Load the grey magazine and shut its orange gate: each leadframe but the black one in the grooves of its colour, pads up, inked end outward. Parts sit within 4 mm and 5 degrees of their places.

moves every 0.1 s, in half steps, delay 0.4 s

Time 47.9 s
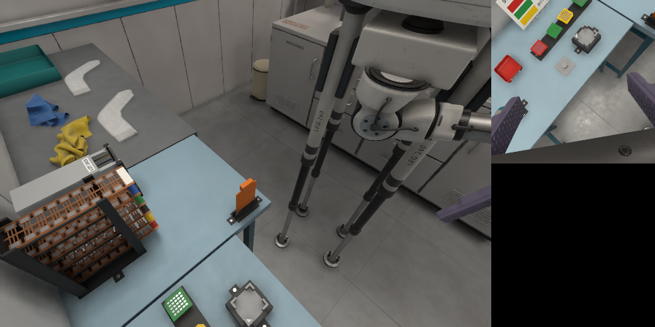C549 R559569270442581497495500600110e653570320

hold
B498499500
B491495500
B482490500
B472485500
B464481500
B457478500
B451474500
B445471500
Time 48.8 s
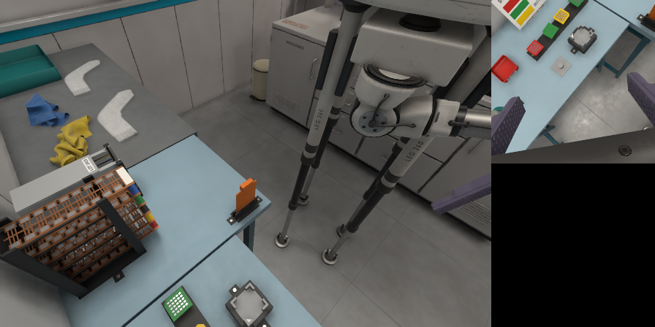C549 R559570275442581498495499600110e653570324

B441469500
B439468500
B438468500
B439468500
B441468500
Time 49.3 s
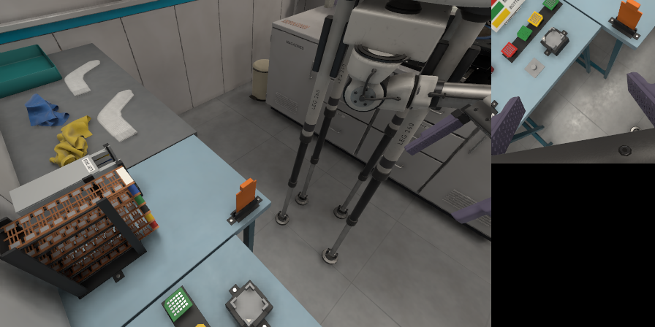C549 R563569304442581497495500600110e656570350

B444470500
B448473500
B453476500
B460479500
B468483500
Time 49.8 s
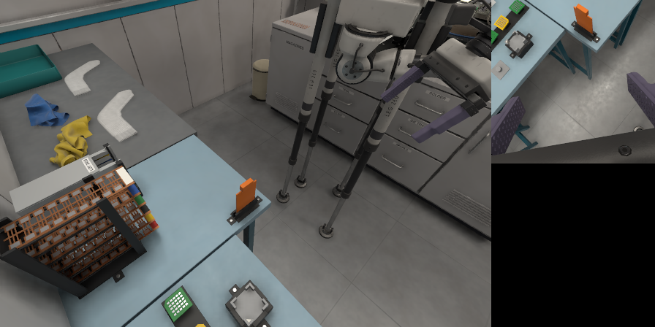C549 R567569340442581497495500600110e660570386

B477488500
B486493500
hold
hold
B500500500
